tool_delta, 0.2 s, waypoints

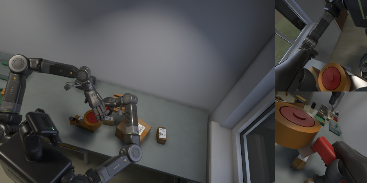R -17 1211 780, -22 97 -6, -93 -19 32, 11, tips 13 16 124, 24 46 79, 5 38 75, -7 29 71, -18 30 68. L -77 1066 684, 4 100 -5, -60 7 79, 96, tips 15 26 114, 21 -121 115, 4 -121 116, -12 -121 113, -28 -116 93. Base. Camera 1387, 13 77 62, 99 -16 0

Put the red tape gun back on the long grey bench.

R500500499500501500496t496505500i501500497m500501496r500501496l503498499 L499500532499500497500t500501499m500500500r500501500l500499499 B500500500
